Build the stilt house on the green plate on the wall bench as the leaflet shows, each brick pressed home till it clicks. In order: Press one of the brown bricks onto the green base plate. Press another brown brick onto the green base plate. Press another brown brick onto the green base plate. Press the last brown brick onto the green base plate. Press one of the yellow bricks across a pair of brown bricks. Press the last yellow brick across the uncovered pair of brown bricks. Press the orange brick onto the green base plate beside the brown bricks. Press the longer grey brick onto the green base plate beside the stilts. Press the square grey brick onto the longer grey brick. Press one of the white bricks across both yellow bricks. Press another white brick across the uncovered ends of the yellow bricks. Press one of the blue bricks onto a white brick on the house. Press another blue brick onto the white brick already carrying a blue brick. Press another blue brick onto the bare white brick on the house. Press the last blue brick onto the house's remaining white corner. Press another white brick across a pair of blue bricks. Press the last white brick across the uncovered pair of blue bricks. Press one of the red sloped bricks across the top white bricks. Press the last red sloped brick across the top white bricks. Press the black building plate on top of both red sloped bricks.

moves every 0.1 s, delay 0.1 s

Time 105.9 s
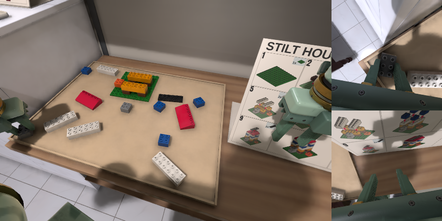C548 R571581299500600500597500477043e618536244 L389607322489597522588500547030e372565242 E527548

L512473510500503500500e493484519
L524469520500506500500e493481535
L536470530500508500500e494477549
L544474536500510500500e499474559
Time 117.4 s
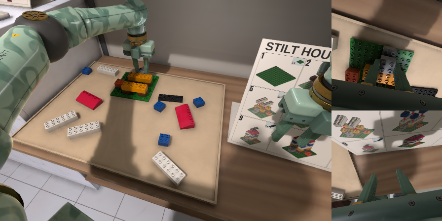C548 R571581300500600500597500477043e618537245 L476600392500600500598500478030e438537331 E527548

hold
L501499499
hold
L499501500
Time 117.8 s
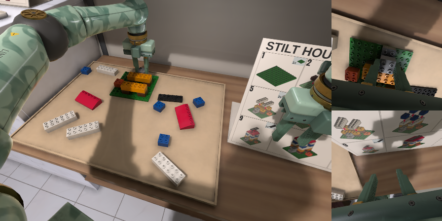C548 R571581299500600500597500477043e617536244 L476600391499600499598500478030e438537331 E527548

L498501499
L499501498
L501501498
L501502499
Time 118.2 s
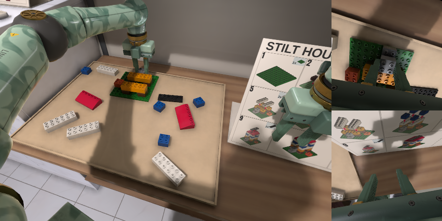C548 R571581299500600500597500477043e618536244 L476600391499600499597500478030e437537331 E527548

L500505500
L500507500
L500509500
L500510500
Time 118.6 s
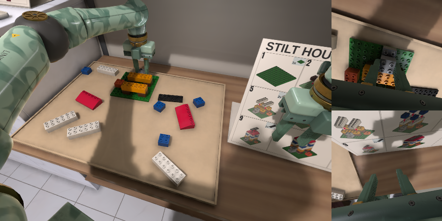C548 R571581299500600500597500477043e617536245 L476601391499600499597500478030e438537331 E527548

L500512500499500500500
hold
hold
L500506500499500500500
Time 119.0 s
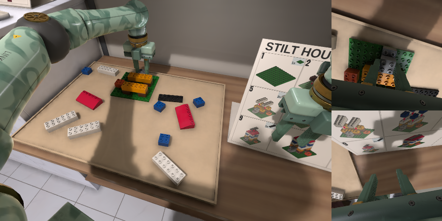C548 R571581300500600500597500477043e618537245 L476601392500600499597500478030e438538332 E527548

L500501500499500500513
L500499500
hold
hold
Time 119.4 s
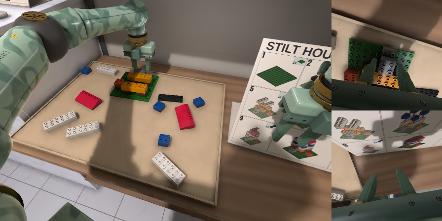C548 R571581299500600500597500477043e617536244 L476601391499600499597500478043e438537331 E527548

L500497499
L499489498501501500500e495490499
L497480494501502500500
L490478484500506500500
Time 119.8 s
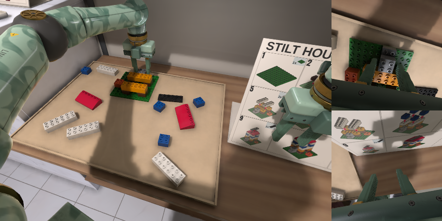C548 R571581299500600500597500477043e617536244 L476598390499600500597500477043e435534330 E527548

L483482472500511500500
L476488460500516499500
L471494450499521500500
L468499445499523500500
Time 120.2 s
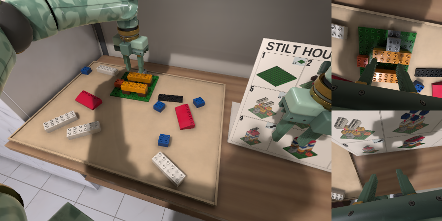C548 R571581299500600500597500477043e617536244 L469592380500600500593500462043e420531326 E527548

L468503444499523500500
L467507444499522500500
L467509444499522500500
L468510443499523500500
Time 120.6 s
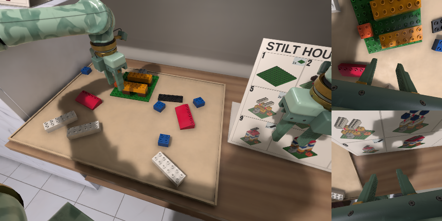C548 R571581299500600500597500477043e618536244 L456593356500600501575501434043e396534314 E527548

L468511444499523501500
L470511448499521501500
L473510454499519500500
L480509466499514500500
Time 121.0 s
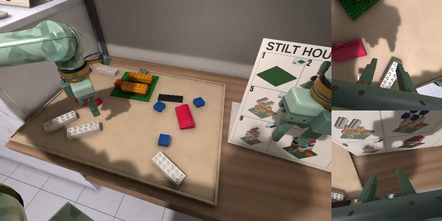C548 R571581299500600500597500477043e618536244 L442597332500600501549501413043e380540295 E527548

L488507479499508500500e489507477
L494504490499504500500e495505489
L498501497e499502496
Le501501500
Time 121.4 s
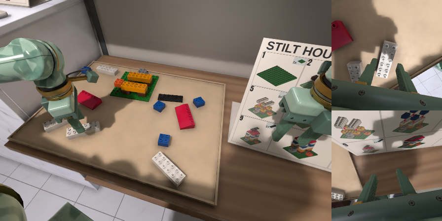C548 R571580299500600500597500477043e617536244 L436600322501600500536500407043e374542284 E527548

hold
hold
L499505500500501500500
L498510500500502500500
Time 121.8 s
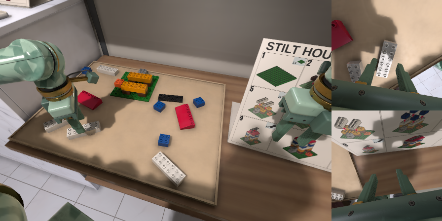C548 R571581299500600500597500477043e618536244 L436600322500600500536500407043e374543284 E527548

L498514500
L499515500
L499511500
L500505500501500500460
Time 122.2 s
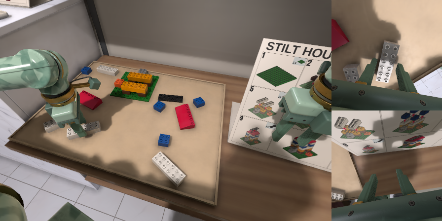C548 R571581299500600500597500477043e618536244 L436606322500600500534500406043e374543284 E527548

L500502499500500500460
L500500499500500500460
L500500500500500500490
L500498500500500500490
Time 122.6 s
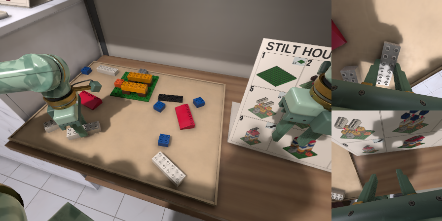C548 R571581299500600500597500477043e617536244 L436607322500600500534500406030e374543285 E527548

L500491501500499500490
L502483504500498500500
L508478514500493500500
L514476526500486500500
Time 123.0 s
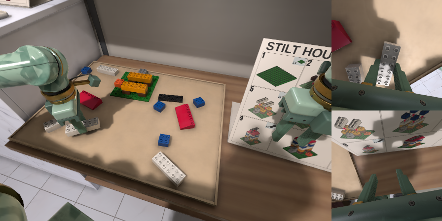C548 R571581299500600500597500477043e618536245 L437601325500600500539500408030e375542287 E527548

L521479539500480500500
L526483548500475500500
L528487551500473500500e534485543
L528489552501473500500e537483539
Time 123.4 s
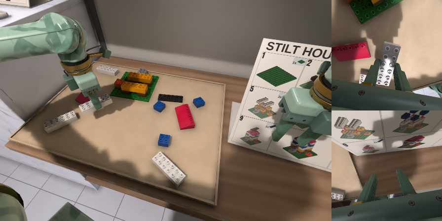C548 R571581299500600500597500477043e617536244 L446594342500600499564499423030e383538300 E527548

L528492553501472500500
L527496553501472500500
L526500550501474500500
L523502543502478500500
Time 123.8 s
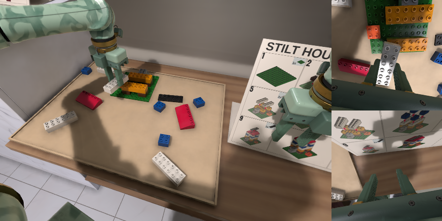C548 R571581299500600500597500477043e617536244 L459592368500600499592500460030e406531320 E527548

L516503531502484500500
L509504519501489500500
L503503509
hold
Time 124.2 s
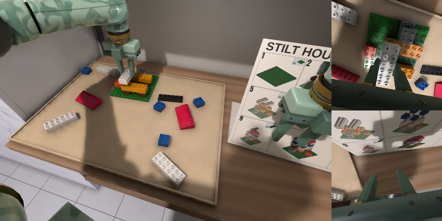C548 R571581299500600500597500477043e617536244 L464593377500600500597500477030e415532325 E527548

hold
hold
L500500500
hold
L500501499
